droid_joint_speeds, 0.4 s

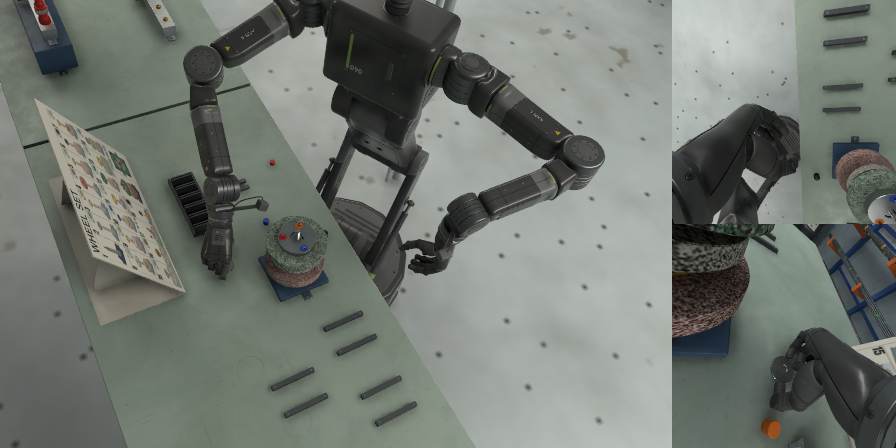R joints 75 25 -109 71 59 -29 39, 574 -87 848, 0 0 -100, 87 50 0, 24, tips 16 19 107, 17 72 108, 6 44 74, -10 41 66, -21 39 59. L joints 87 79 -91 111 96 -78 125, 392 320 1047, 8 -75 -66, 1 -66 75, 40, tips 15 -19 124, 21 -74 125, 4 -75 125, -12 -75 122, -28 -77 109. Torso joints 392. Base. Camera 1213 455 2294, -53 -21 -82, -52 85 11

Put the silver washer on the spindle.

[0.00, 0.00, 0.00, 0.00, 0.00, 0.00, 0.00, 0.91, 0.000, 0.013, -0.004, 0.003, -0.013, -0.003, 0.000, 0.000, -0.013, 0.000, 0.000, -0.010, 0.002, 0.000, -0.009, 0.00, 0.00, 0.00, 0.00, 0.00, 0.00, 0.00, 0.58, 0.000, 0.000, 0.000, 0.000, 0.000, 0.000, 0.000, 0.000, 0.000, 0.000, 0.000, 0.000, 0.000, 0.000, 0.000, 0.000, 0.000, 0.000, 0.000]
